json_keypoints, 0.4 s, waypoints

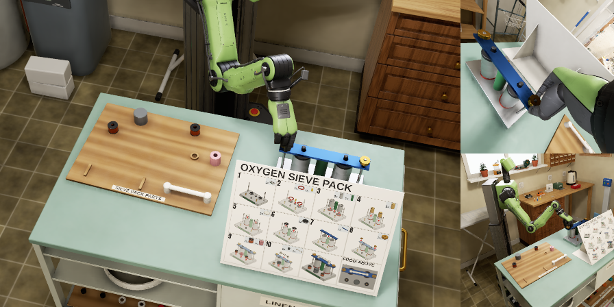R 583 -272 148, 0 0 -100, 91 -41 0, 12, tips 17 28 124, 15 66 125, 7 43 64, -10 42 56. Base. Camera 1391 -1108 1500, -49 39 -78, 58 81 4
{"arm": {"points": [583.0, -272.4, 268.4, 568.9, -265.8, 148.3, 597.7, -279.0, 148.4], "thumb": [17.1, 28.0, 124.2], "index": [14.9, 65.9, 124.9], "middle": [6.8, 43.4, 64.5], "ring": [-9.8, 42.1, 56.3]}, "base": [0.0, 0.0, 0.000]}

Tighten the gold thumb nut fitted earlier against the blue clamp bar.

{"arm": {"points": [583.1, -272.6, 269.3, 574.3, -268.6, 149.2, 592.4, -277.0, 149.3], "thumb": [24.7, 67.8, 104.2], "index": [23.1, 26.5, 104.0], "middle": [6.8, 43.4, 64.4], "ring": [-9.8, 41.6, 57.0]}, "base": [0.0, 0.0, 0.001]}
